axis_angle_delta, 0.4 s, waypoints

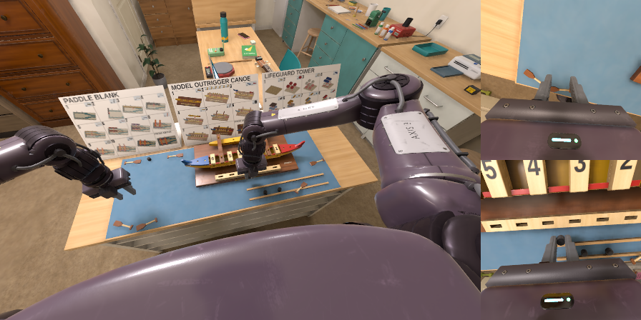R 425 -117 70, 0 1 -100, 1 -100 -1, 15. L 417 348 128, 0 0 -100, 24 -97 0, 34. Base. Camera 124 -14 683, 53 -11 -84, -20 -98 0

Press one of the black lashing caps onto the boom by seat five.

right position: 6.8 6.8 6.2; rotation: -0.42 0.23 -0.88 1.0; gripper: 0.0
left position: 0.0 0.1 0.0
base: 0.0 0.0 0.0
